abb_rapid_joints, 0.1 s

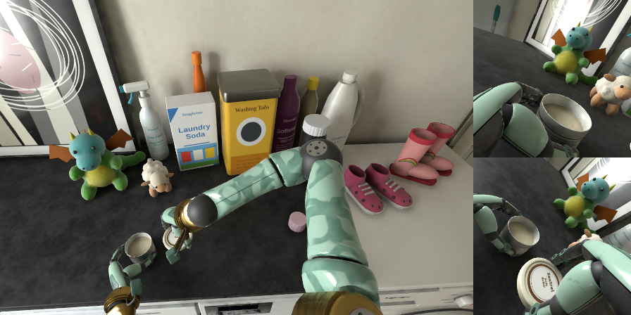R joints 115 58 50 123 51 54 -100, 420 -202 78, 0 0 -100, 100 0 0, 65, tips 13 3 105, 18 82 107, 3 80 105. L joints 79 -10 38 68 -15 51 40, 489 -128 22, 32 -88 -34, -94 -34 0, 56, tips 13 -6 104, 17 -74 105, 3 -75 105. Torso joints 726. Camera 114 -66 601, 50 -56 -67, -75 -67 0
T_ROB_R: MoveAbsJ [115.3,57.8,49.8,123.0,51.2,54.4,-99.7], vmax, fine, tool0;
T_ROB_R: g_MoveTo 65.3;
T_ROB_R: Set_thumb [13.2,2.7,104.9];
T_ROB_R: Set_index [18.4,81.6,106.6];
T_ROB_R: Set_middle [3.3,79.6,105.4];
T_ROB_L: MoveAbsJ [79.4,-9.9,38.2,68.4,-15.0,51.3,40.3], vmax, fine, tool0;
T_ROB_L: g_MoveTo 55.9;
T_ROB_L: Set_thumb [12.7,-5.7,104.3];
T_ROB_L: Set_index [17.4,-73.6,105.1];
T_ROB_L: Set_middle [3.3,-74.7,104.9];
Set_torso [726.1];

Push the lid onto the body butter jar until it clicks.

T_ROB_R: MoveAbsJ [115.3,57.9,49.8,123.0,51.2,54.4,-99.7], vmax, fine, tool0;
T_ROB_R: g_MoveTo 50.5;
T_ROB_R: Set_thumb [13.7,22.9,104.3];
T_ROB_R: Set_index [17.7,71.4,108.5];
T_ROB_R: Set_middle [3.9,70.6,105.2];
T_ROB_L: MoveAbsJ [79.5,-9.9,38.3,68.6,-14.9,51.4,40.2], vmax, fine, tool0;
T_ROB_L: g_MoveTo 41.2;
T_ROB_L: Set_thumb [13.8,-27.6,101.3];
T_ROB_L: Set_index [17.8,-59.1,104.3];
T_ROB_L: Set_middle [3.5,-66.2,104.0];
